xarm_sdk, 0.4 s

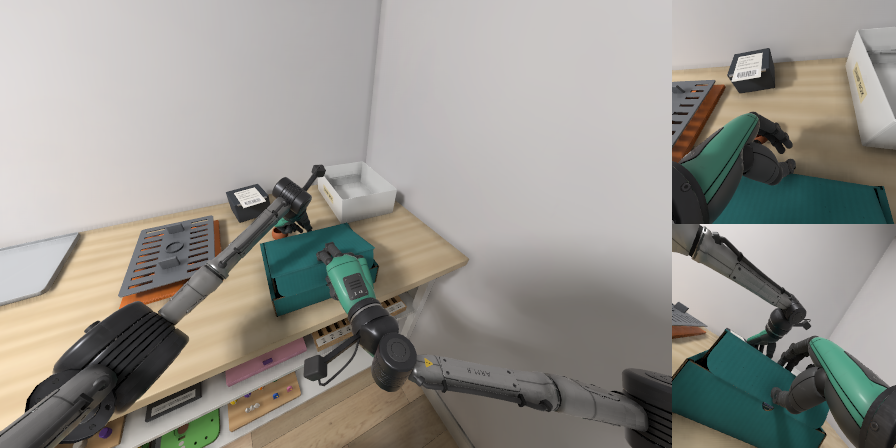R 472 -29 106, 76 22 -61, 59 17 79, 33, tips 15 25 124, 24 73 126, 6 73 125, -10 41 63, -21 40 57. L 677 24 58, 19 -39 -90, -71 -69 15, 15, tips 16 -32 124, 24 -63 126, 6 -62 125, -10 -40 66, -22 -39 59. Base. Head -6 30. Camera 149 -10 480, 79 -9 -61, -10 -99 1
right.set_servo_cartesian([472.3, -28.6, 106.4, 127.9, -0.1, 106.2])
right.set_gripper_position(292)
right.move_thumb(15.2, 25.2, 124.0)
right.move_index(23.9, 73.1, 125.8)
right.move_middle(6.0, 73.1, 125.3)
right.move_ring(-9.9, 40.9, 63.3)
right.move_little(-21.4, 39.6, 57.5)
left.set_servo_cartesian([676.9, 24.4, 57.8, 170.7, -23.8, -42.0])
left.set_gripper_position(134)
left.move_thumb(15.7, -32.3, 124.2)
left.move_index(23.5, -62.7, 125.9)
left.move_middle(6.5, -62.3, 125.5)
left.move_ring(-9.5, -40.4, 65.5)
left.move_little(-21.7, -39.3, 59.1)
base.move(0.0, 0.0, 0.0)
head.move(-5.8, 29.9)

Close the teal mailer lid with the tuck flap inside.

right.set_servo_cartesian([475.5, -27.9, 104.8, 128.5, -0.1, 106.2])
right.set_gripper_position(264)
right.move_thumb(15.4, 25.3, 124.0)
right.move_index(23.6, 68.7, 125.2)
right.move_middle(6.0, 68.9, 124.8)
right.move_ring(-10.0, 40.9, 64.0)
right.move_little(-21.4, 39.6, 58.6)
left.set_servo_cartesian([676.9, 24.2, 56.7, 170.8, -23.8, -42.0])
left.set_gripper_position(168)
left.move_thumb(12.9, -28.5, 124.9)
left.move_index(23.5, -63.3, 125.9)
left.move_ring(-9.6, -40.3, 65.3)
left.move_little(-21.6, -39.3, 59.2)
base.move(-0.1, 0.0, 0.0)
head.move(-5.8, 30.0)
